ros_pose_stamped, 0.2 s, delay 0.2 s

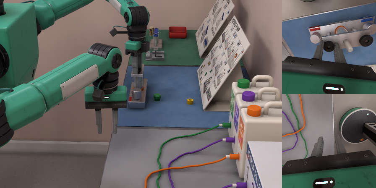R 448 -318 156, 0 1 -100, -100 -9 0, 31. L 507 217 133, 0 0 -100, 36 93 0, 27. Base. Camera 589 -1461 760, -4 92 -40, 100 4 0
right_pose: {position: {x: 0.4485, y: -0.3175, z: 0.1562}, orientation: {x: -0.738, y: 0.675, z: 0.004, w: 0.005}}
right_gripper: {position: 0.0307}
left_pose: {position: {x: 0.5065, y: 0.2169, z: 0.1335}, orientation: {x: 0.183, y: 0.983, z: -0.001, w: 0.002}}
left_gripper: {position: 0.0267}
base: {forward: 0.0000, left: 0.0000, turn_left: 0.000}

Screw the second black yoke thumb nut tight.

right_pose: {position: {x: 0.4487, y: -0.3172, z: 0.1564}, orientation: {x: -0.738, y: 0.675, z: 0.004, w: 0.005}}
left_pose: {position: {x: 0.5071, y: 0.2172, z: 0.1337}, orientation: {x: 0.554, y: 0.833, z: -0.001, w: 0.001}}
left_gripper: {position: 0.0146}
base: {forward: 0.0001, left: 0.0001, turn_left: 0.000}
